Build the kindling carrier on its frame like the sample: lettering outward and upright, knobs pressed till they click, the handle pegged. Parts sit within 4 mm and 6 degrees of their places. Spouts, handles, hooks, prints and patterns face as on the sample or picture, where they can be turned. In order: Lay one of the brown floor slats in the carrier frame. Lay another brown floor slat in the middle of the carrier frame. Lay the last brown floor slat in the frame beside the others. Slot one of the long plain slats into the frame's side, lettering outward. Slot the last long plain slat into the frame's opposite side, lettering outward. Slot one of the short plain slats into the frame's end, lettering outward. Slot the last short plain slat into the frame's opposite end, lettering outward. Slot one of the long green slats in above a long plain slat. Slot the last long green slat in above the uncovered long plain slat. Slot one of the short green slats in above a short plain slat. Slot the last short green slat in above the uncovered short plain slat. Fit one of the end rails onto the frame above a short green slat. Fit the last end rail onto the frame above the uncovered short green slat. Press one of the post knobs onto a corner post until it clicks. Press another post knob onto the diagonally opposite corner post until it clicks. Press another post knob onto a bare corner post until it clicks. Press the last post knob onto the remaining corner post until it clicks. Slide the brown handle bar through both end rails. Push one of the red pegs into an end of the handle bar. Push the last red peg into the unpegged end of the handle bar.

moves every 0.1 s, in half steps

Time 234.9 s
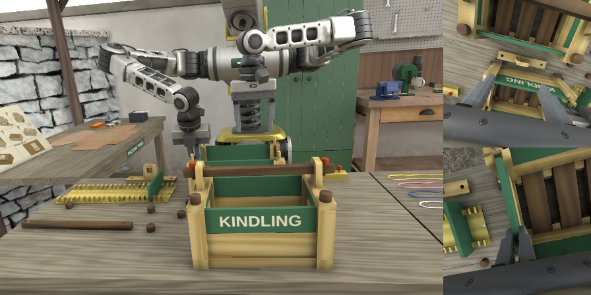C517 R473578466502597524600500490008e415493484 L518545434500600500400500507073e588487453

R500502500500500500519
hold
hold
hold
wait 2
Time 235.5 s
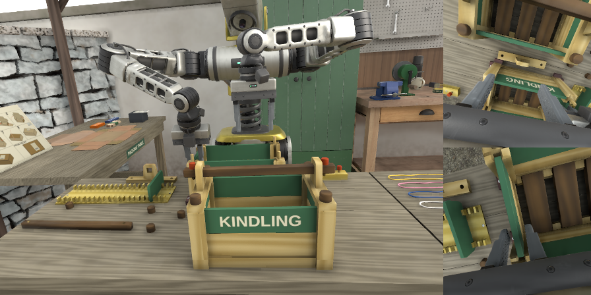C517 R473578466502597524600500490027e415494484 L518545434500600500400500507073e588487453

R500476500 L518500494
R498450499 L539500486
R487440501497500501500 L565500476
R466446503496500500506 L583500468
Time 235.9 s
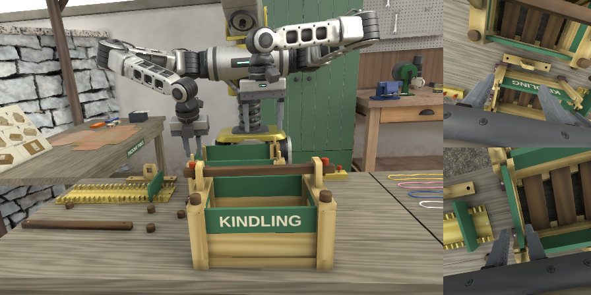C517 R472570466502597523600500490027e413490487 L526545431500600500400500507073e594487454

R432480506488500502500 L596502463
R403516509482500501500 L601500463
R389546509480498502500 L601500463
R389560509480498502500 L596500465
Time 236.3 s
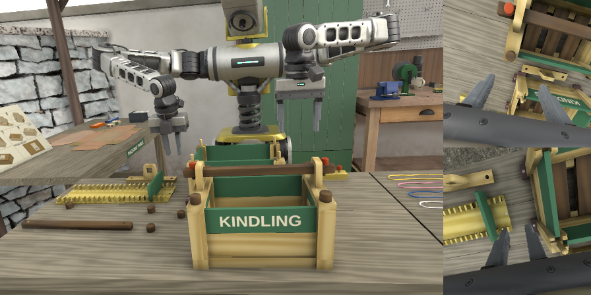C517 R454571468501599512600500491027e401493505 L547545423500600500400500507073e610489459

R405564507481498503500e464552594 L583500468500500500500e548500525
R425558507486500503500e475546574 L566500474
R451548503490500502500 L545500480
R473536502 L532500487
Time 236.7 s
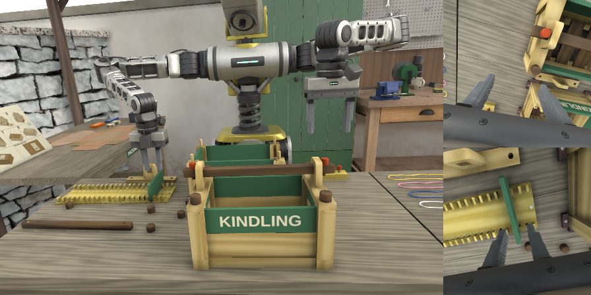C517 R437583469500600501600500491033e395502521 L562545418500600500400500507073e618490463

R491518501 L516500494
L505500498
R500500500
hold
R501502498
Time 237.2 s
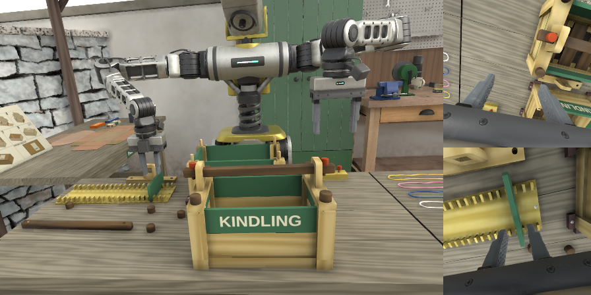C517 R436585469500600500600500491033e395503522 L564545417500600500400500507073e619490464

R501514498
R500528500
R502538501
R500540500
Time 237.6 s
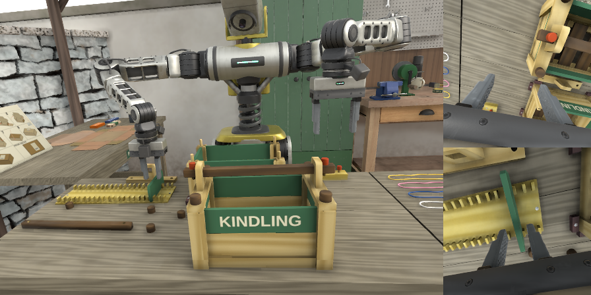C517 R436591469500600501600500491033e395504519 L564545417500600500400500507073e619490464

R500534500
R500526500498500499500
R500514500
R500506500
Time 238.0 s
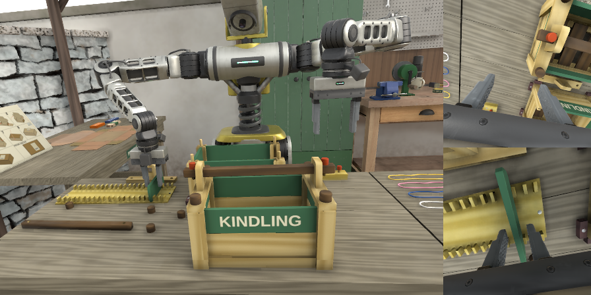C517 R436596469500600500600500491033e396505517 L564545417500600500400500507073e619490464

R500502500
hold
hold
R500500500500500500467
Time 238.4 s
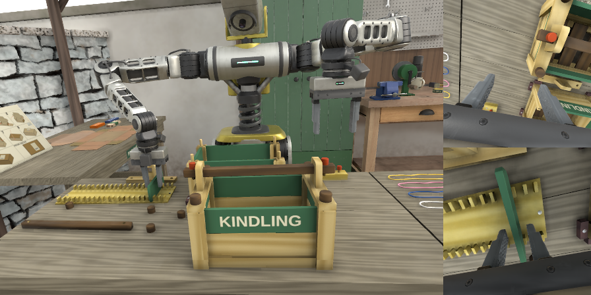C517 R436597469500600500600500491030e396505517 L564545417500600500400500507073e619490464

hold
hold
hold
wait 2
R500478500
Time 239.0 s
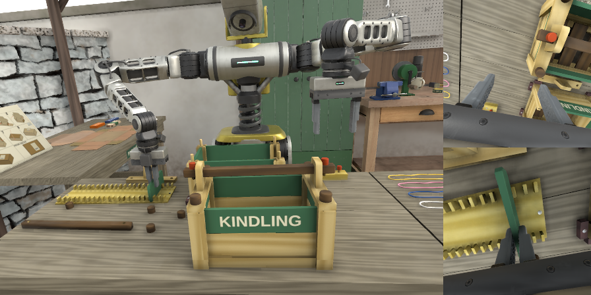C517 R436597469500600500600500491008e396505517 L564545417500600500400500507073e619490464

R500452500
R504422500
R509400499
R518386499
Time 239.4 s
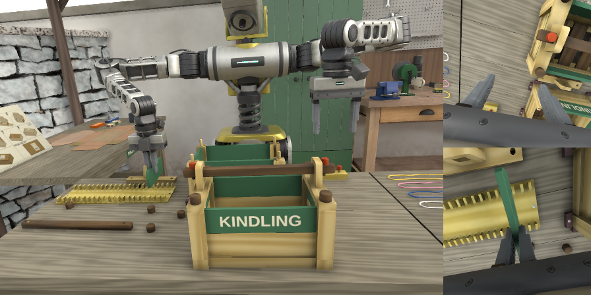C517 R437581469500600499600500491008e395503523 L564545417500600500400500507073e619490464

R531384498
R554392497
R573404497
R594426494
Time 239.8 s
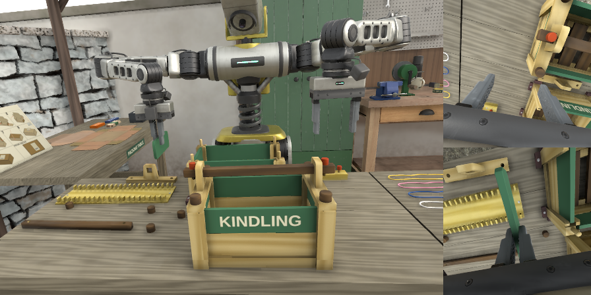C517 R448558469500600499600500491008e396498519 L564545417500600500400500507073e619490464

R609450494e538454401
R618476494e553454390
R622492494
R625498493
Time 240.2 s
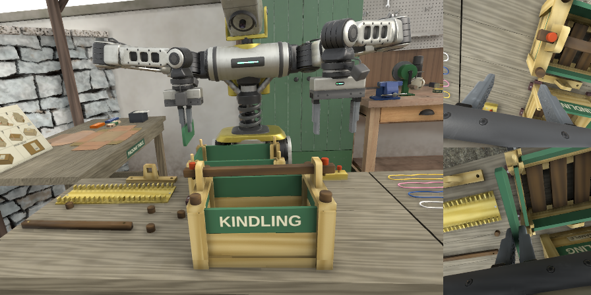C517 R472551467499600500600501491008e407489496 L564545417500600500400500507073e619490464

R625500493501502498500
R625500493
R625502493e614482416
R627502493
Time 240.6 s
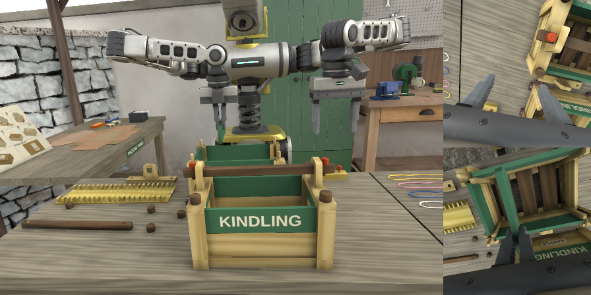C517 R499551466499600500600501491008e429484475 L564545417500600500400500507073e619490464

R625502493
R622502494
R618506494
R603512494
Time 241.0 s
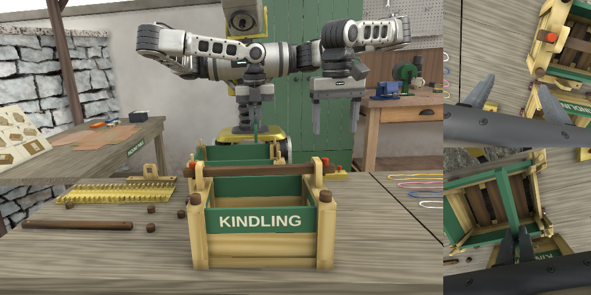C517 R525552465499600500600501491008e455484464 L564545417500600500400500507073e619490464

R583514494
R554518495
R528520495
R511514496
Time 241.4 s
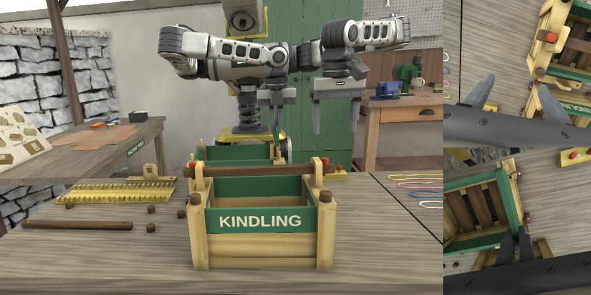C517 R538555464500600500600500490008e467487462 L564545417500600500400500507073e619490464

hold
hold
hold
R500520500
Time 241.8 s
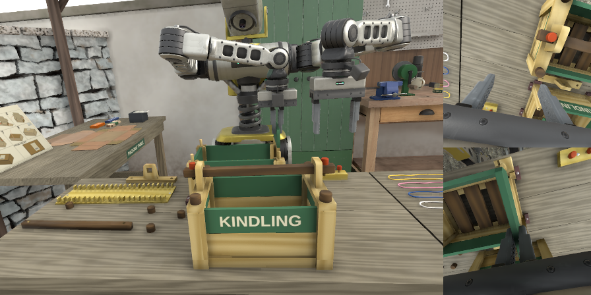C517 R538556464500600500600500491008e468487462 L564545417500600500400500507073e619490464

R500538500
R500542500
R498536499
R500536500
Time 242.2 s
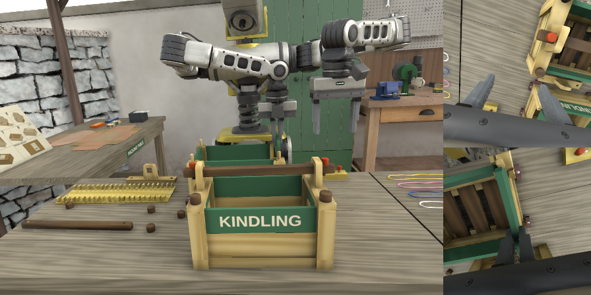C517 R538565464500600500600500491008e468491461 L564545417500600500400500507073e619490464

R500538500
R500546500
R500552500
R500544500
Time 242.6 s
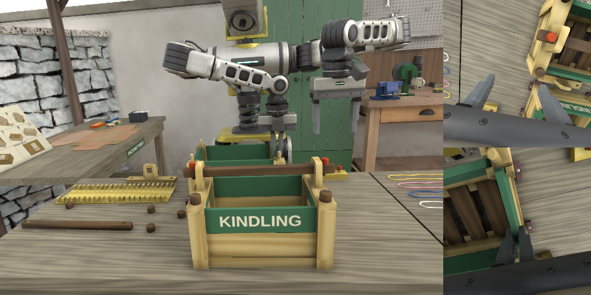C517 R538575464500600500600500491008e470497461 L564545417500600500400500507073e619490464

R500530500
R500514500
hold
hold
R500502500500500500519
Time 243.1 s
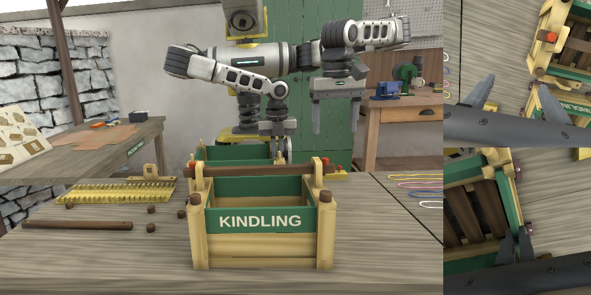C517 R538578464500600500600500491008e470499461 L564545417500600500400500507073e619490464

hold
hold
hold
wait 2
R500476500
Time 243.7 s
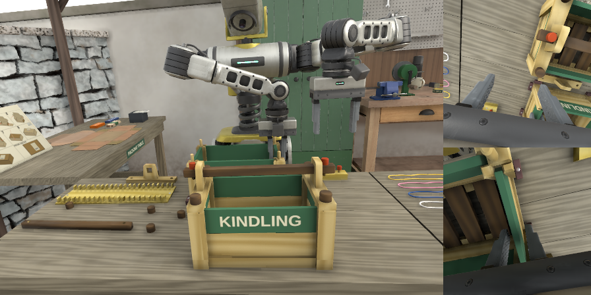C517 R538578464500600500600500491027e470499461 L564545417500600500400500507073e619490464

R496452500
R481436505502500501500
R458434512504502500500e451454507
R423448522510502498500
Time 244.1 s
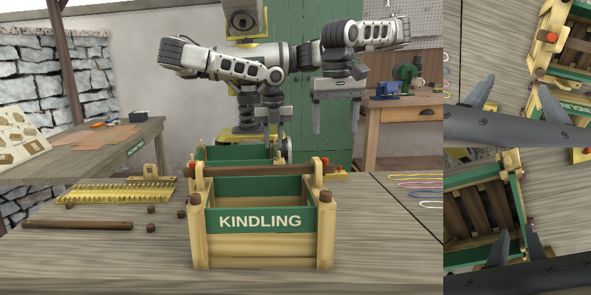C517 R534566465500600501600500490027e464491462 L564545417500600500400500507073e619490464

R393468532514502497540
R378486537516502498540
R376498536516500498540
R376504536516500498513
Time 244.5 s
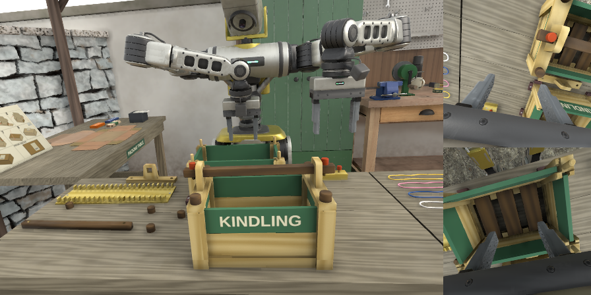C517 R509561472503599512599499489068e438490468 L564545417500600500400500507073e619490464

R375506538517502501500
R375508538517502501500
R375508538518502499500e396514597
R375508538518502499500
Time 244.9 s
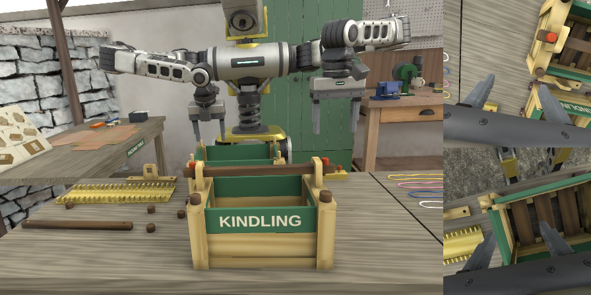C517 R483563480504597523599499487073e413493486 L564545417500600500400500507073e619490464

R376506536515500500500
R373506537515500500500
R373506537515502500500
R375510538517502501500
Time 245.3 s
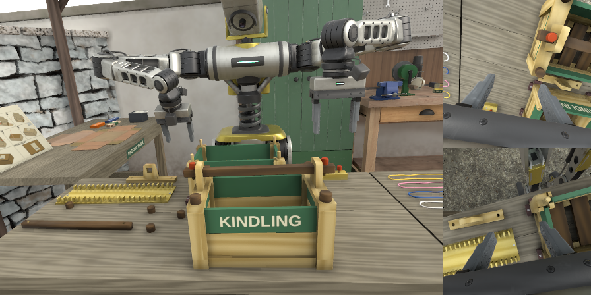C517 R456564488506594534599499486073e397498513 L564545417500600500400500507073e619490464

R377516534517500501500
R379532533515500500500
R389546531515500500500
R415560525511500500500
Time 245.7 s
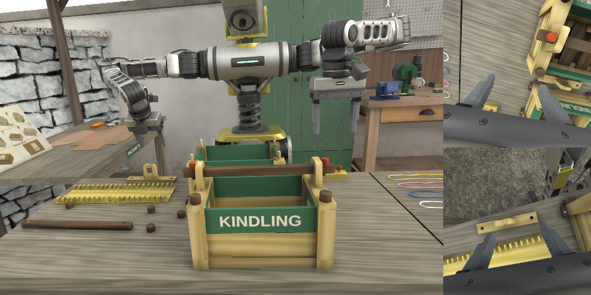C517 R432570495508589544599499485073e394503532 L564545417500600500400500507073e619490464

R445568516508500501500
R473560508
R488542502
R497520501
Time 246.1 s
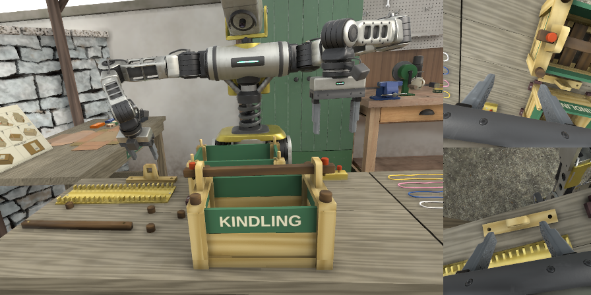C517 R424582498507588548599500485073e394505532 L564545417500600500400500507073e619490464

R498506499
hold
hold
R501516507e499512506
R502534516
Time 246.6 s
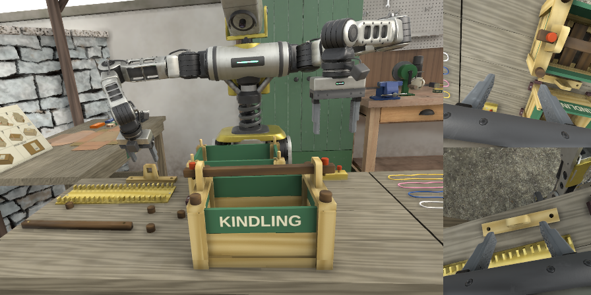C517 R424584498507588547599500485073e394505532 L564546417500600500400500507073e619490464

R503546523500502500500
R504546526
R503540523
R504530517
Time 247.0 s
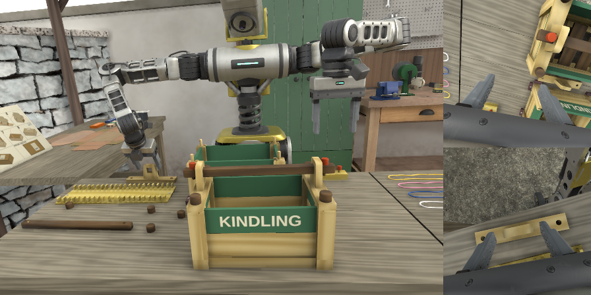C517 R425593503507588547599500484073e394507533 L564545417500600500400500507073e619491464

R503518508
R501508503
hold
hold
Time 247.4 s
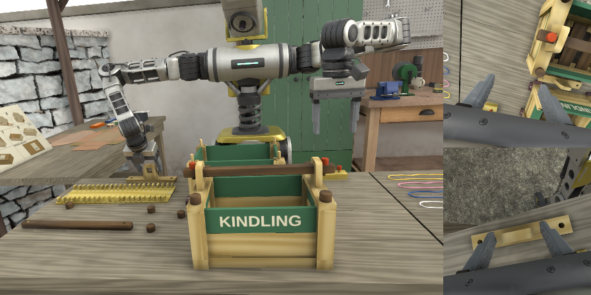C517 R425596504507588547599500484073e394508532 L564545417500600500400500507073e619491464

R500500500500500500460
R500500500500500500460
R500500500500500500460
R500500500500500500490
R500500500500500500490
R500500500500500500490
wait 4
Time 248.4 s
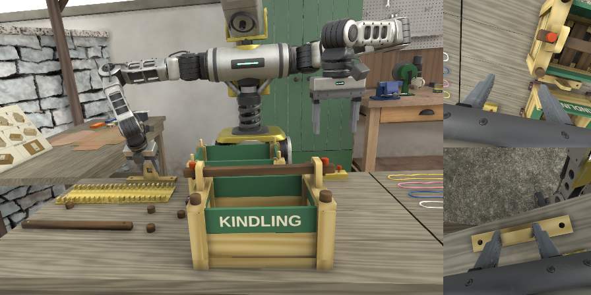C517 R425596504507588547599500484050e394508532 L564545417500600500400500507073e619491464

R500476500
R505450498500504500500
R521422487495516502500
R537404479493530506500
